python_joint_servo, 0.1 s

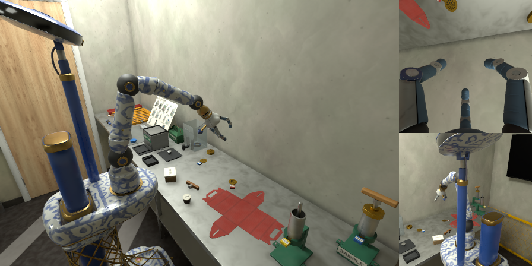R joints 7 9 -6 108 2 23 -62, 598 -124 308, 62 -15 -77, 56 77 31, 81, tips 0 -49 146, 42 24 147, -42 24 147. Torso joints 577. Base. Camera -139 -941 789, 52 75 -40, 81 -58 -2
arm.servo_j([0.127, 0.152, -0.106, 1.891, 0.030, 0.404, -1.082])
arm.gripper.move(0.081)
arm.move_thumb(0.000, -0.049, 0.146)
arm.move_index(0.042, 0.024, 0.147)
arm.move_middle(-0.042, 0.024, 0.147)
torso.move(0.577)
base.move(0.000, 0.000, 0.000)

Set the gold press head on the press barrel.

arm.servo_j([0.129, 0.151, -0.106, 1.891, 0.033, 0.404, -1.085])
arm.gripper.move(0.082)
arm.move_index(0.042, 0.024, 0.146)
arm.move_middle(-0.043, 0.024, 0.147)
base.move(0.001, 0.041, -0.001)
